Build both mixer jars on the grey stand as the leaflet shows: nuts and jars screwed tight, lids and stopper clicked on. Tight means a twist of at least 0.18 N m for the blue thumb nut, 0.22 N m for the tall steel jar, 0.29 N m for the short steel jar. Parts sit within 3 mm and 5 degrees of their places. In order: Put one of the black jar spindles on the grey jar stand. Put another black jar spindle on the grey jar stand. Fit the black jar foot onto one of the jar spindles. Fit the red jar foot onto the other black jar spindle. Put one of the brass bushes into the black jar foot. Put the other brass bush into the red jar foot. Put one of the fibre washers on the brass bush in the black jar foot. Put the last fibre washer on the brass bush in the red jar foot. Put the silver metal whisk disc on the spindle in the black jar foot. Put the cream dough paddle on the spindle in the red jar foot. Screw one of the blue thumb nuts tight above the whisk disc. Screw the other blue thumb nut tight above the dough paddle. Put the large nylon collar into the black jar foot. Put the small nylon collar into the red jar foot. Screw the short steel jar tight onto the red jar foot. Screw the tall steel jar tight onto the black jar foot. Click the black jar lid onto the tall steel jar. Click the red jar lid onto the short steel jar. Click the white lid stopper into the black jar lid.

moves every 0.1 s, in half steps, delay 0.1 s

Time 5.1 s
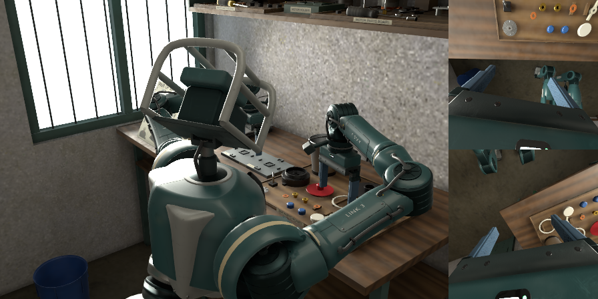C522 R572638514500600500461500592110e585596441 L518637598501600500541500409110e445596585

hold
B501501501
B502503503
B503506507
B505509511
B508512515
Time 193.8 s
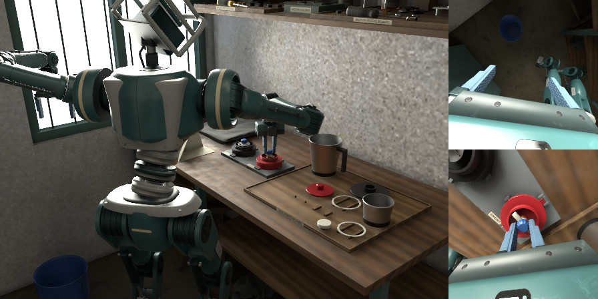C522 R543675677501600500600499494024e567618606 L339623654500600500600500495110e322559582

R500500500499610502500
R500500500499612502500
R499500502500610500500
R499500502500610500500
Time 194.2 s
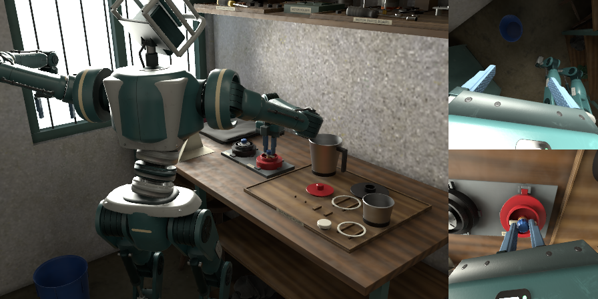C522 R543675677500600500564500423024e566620606 L339623654500600500600500495110e322559582

R499500502500610500500
R500500500500610500500
R500500500500610500500
R500500500500612500500
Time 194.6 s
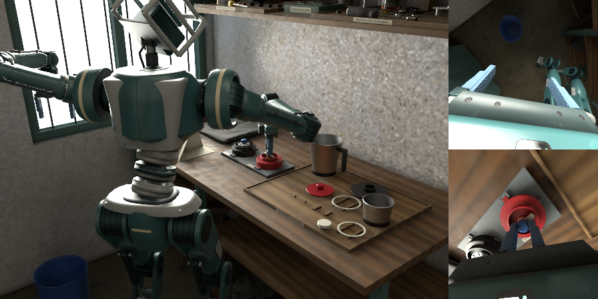C522 R543675677501600500487500401024e565624605 L339623654500600500600500495110e322559582

R500500500500612500500
R500500500500604500500
R500500500499564502500
R500500500500524500500
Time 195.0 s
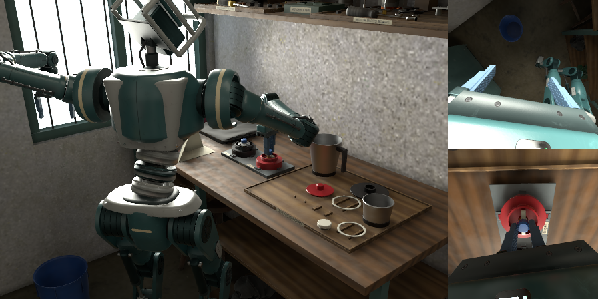C522 R543675677501600500422501438024e563627605 L339623654500600500600500495110e322559582

R500500500500504500500
hold
R500500500500492500510
R500500500500454500509
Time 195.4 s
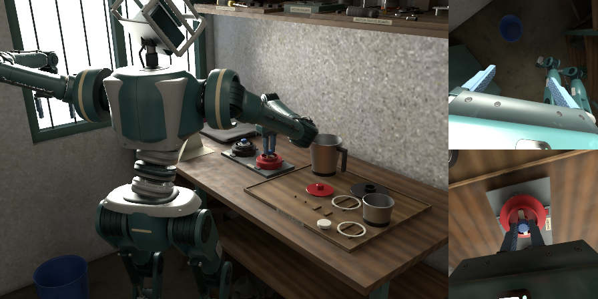C522 R543675677501600500420500441025e563627605 L339623654500600500600500495110e322559582

R500500500500412500500
R500500500500394500500
R500500500500390500500
R500500500500390500500
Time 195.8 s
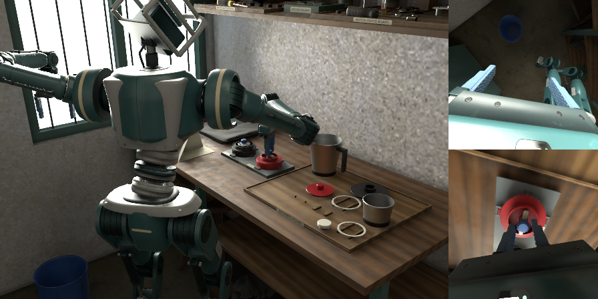C522 R543675677501600500470500405033e565623605 L339623654500600500600500495110e322559582

R500500500500388500500
R500500500502390501500
R500500500502390501500
R500500500500390500500
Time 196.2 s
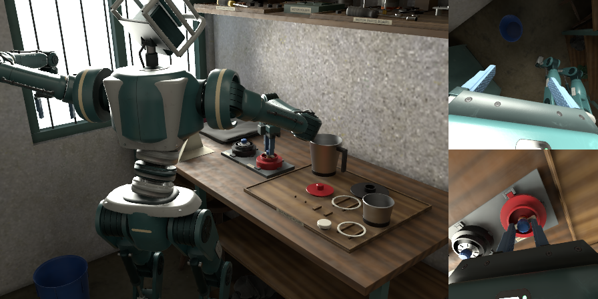C522 R543675677500600500550500413033e566620606 L339623654500600500600500495110e322559582

R500500500500388500500
R500500500500388500500
R500500500500390500500
R500498500502390501500
